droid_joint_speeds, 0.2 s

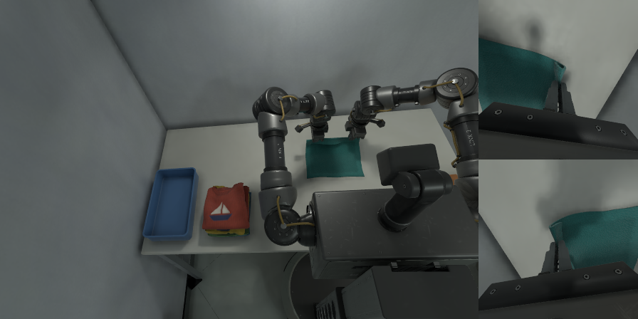R joints 109 7 -123 92 -57 11 85, 573 -88 65, 13 2 -99, -99 2 -13, 4. L joints 109 5 -123 90 -57 11 84, 576 75 65, 14 -2 -99, 99 -2 14, 4. Torso joints 635. Base. Camera -182 278 1074, 55 13 -83, 1 -99 -14

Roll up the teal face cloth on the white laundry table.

[-0.03, 0.10, -0.02, 0.47, 0.12, -0.84, 0.25, 0.99, -0.03, 0.12, 0.00, 0.53, 0.13, -0.91, 0.33, 0.99, 0.000, 0.000, 0.000, 0.00]
